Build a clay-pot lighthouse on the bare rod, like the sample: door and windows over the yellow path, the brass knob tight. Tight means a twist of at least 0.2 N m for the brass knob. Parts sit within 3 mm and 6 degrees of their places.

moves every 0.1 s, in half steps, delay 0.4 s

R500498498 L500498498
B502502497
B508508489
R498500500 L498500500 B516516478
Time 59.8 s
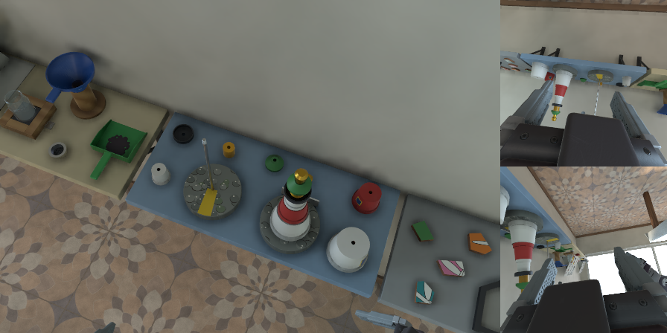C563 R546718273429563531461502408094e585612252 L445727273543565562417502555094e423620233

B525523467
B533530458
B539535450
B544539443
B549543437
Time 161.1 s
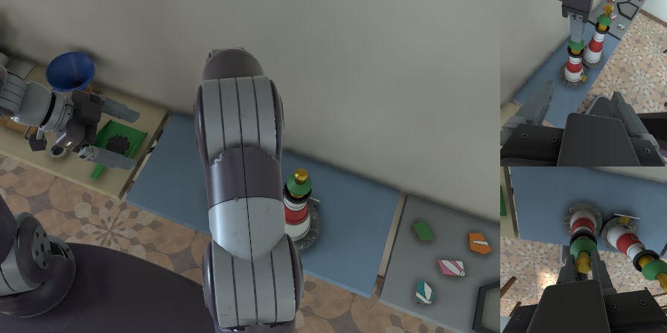C563 R491702368500600500599500485026e497600315 L445684358573569504505500400091e408581328

R502500498500614500500
R502498498500612500500
R502498500500612500500
R502498500500614500500
R502498498500614500500
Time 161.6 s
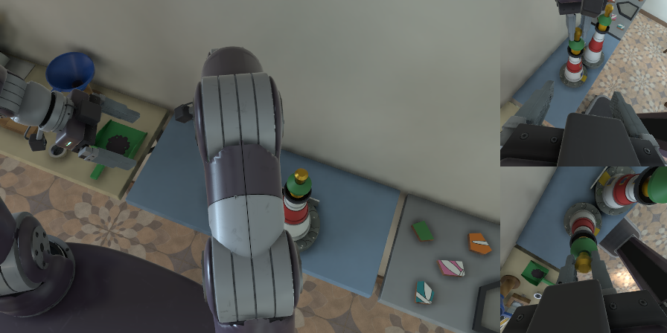C563 R491702368500600500537500407026e497600315 L445684358573569504505500400091e408581328

R502498498500614500500
R502498498500612500500
R502498498500606500500
R502498498500566500500
R502498498500526500500
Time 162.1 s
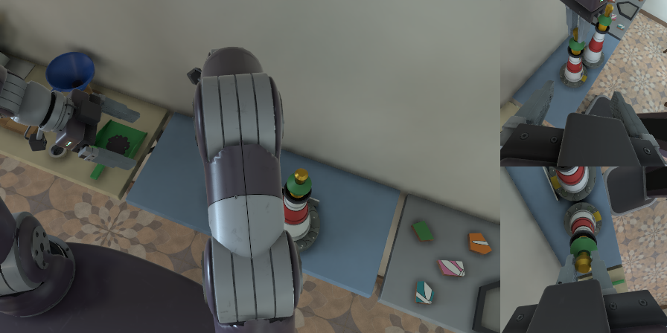C563 R491702368500600500439500420026e496600315 L445684358573569504505500400091e408581328

hold
hold
R502498498500500500510
hold
hold
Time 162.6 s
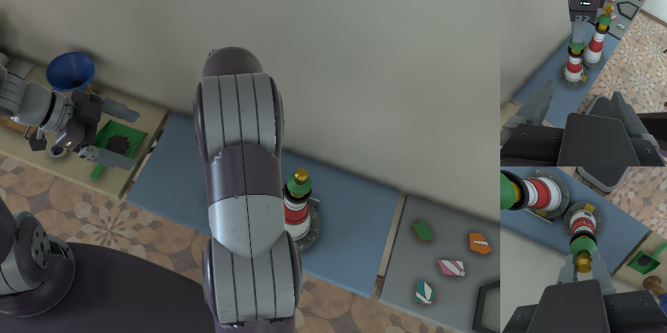C563 R491702368500600500405500470026e497600315 L445684358573569504505500400091e408581328

hold
R501498496500492500500
R501498496500454500500
R502498498500412500500
R502500498500392502500
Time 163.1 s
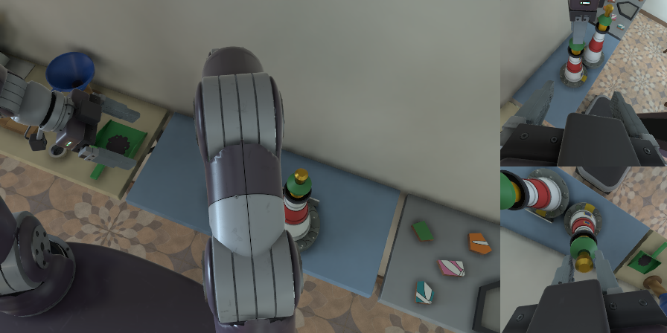C563 R491702368500600500405500470036e497600315 L445684358573569504505500400091e408581328

R502500498500388502500
R501498496500386500500
R501498496502386500500
R499498496500386502500
R502498498500386500500
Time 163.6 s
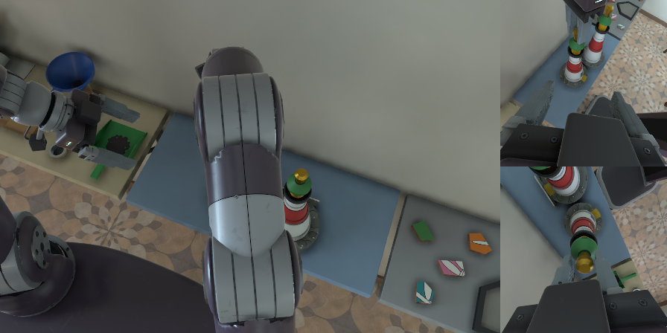C563 R491702368500600500441499419036e497600315 L445684358573569504505500400091e408581328

R502498498500388500500
R502500498500388500500
R502500498500386500500
R501498496500388500500
R501498496500388502500
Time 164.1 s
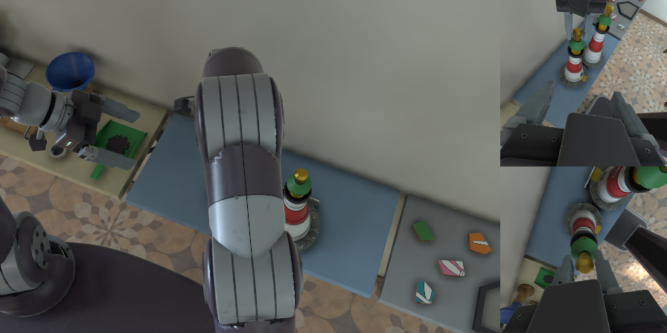C563 R491702368500600500539500408036e497600315 L445684358573569504505500400091e408581328

R501498496500386500500
R502498498500386500500
R500498498500386500500
R500498498500388500500
R502498498502386500500
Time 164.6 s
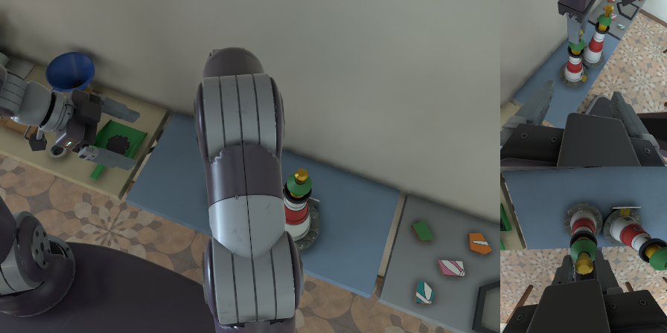C563 R491702368499600500599501487036e497600315 L445684358573569504505500400091e408581328

R502498498502388502500
R501498496500388500500
R501498496500388500500
R502498498500388500500
R502498498502386500500
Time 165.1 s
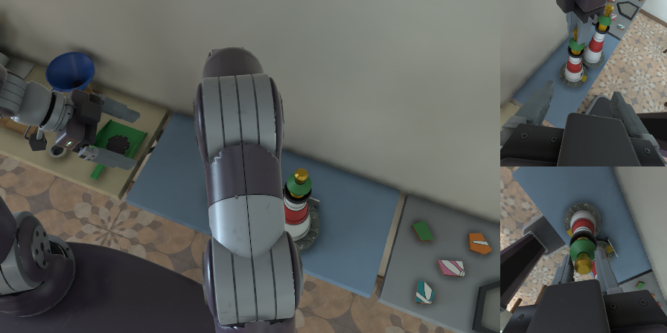C563 R491702368500600500561500579036e497600315 L445684358573569504505500400091e408581328

R502498498502386500500
R502498498500388500500
R502498498500388500500
R500498498500386502500
R500498498500394502500
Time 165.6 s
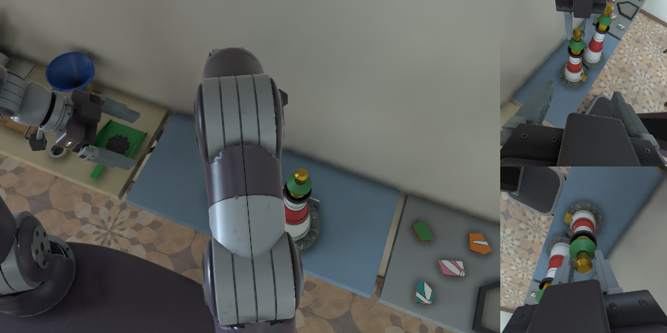C563 R491702368500600500464500593036e497600315 L445684358573569504505500400091e408581328

R501498496502432500500
R501498496502474500500
hold
R502498498500500500477
hold
